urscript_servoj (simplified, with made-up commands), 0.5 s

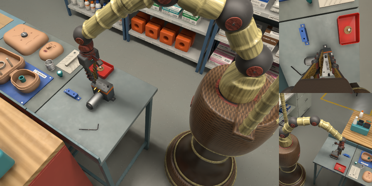R joints -10 36 28 68 0 47 27, 714 120 115, 0 0 -100, -29 -96 0, 16. Torso joints 290. Base. Camera 198 716 1017, 23 -54 -81, -92 -39 -1
servoj([-0.1711, 0.6251, 0.4968, 1.1807, 0.0036, 0.8281, 0.4643])
rq_move(224)
set_torso([0.290])
set_base([0.000, 0.000, 0.0000])

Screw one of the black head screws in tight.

servoj([-0.1811, 0.6203, 0.4987, 1.1872, 0.0000, 0.8219, -0.6896])
set_base([0.000, 0.000, -0.0002])
